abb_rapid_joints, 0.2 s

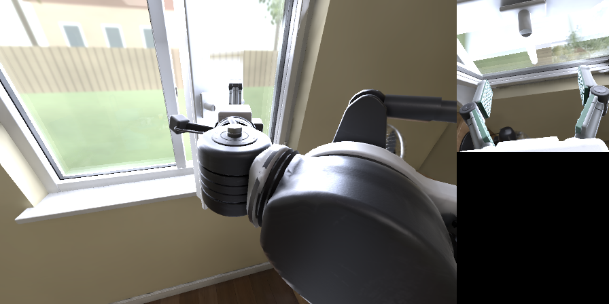R joints -37 -40 92 -90 54 0, 449 67 1468, 96 -28 -1, 1 0 100, 114. Torso joints 364. Base. Head -14 28. Camera 68 178 1569, 86 -21 -47, -24 -97 0
MoveAbsJ [-37.2,-39.8,91.8,-89.5,53.6,-0.3], vmax, fine, tool0;
g_MoveTo 113.8;
Set_torso [364.4];
Set_base [0.0,0.0,0.0];
Set_head [-13.9,28.1];

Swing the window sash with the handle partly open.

MoveAbsJ [-39.0,-40.5,91.4,-89.7,55.5,-0.2], vmax, fine, tool0;
Set_base [0.0,-0.1,0.0];
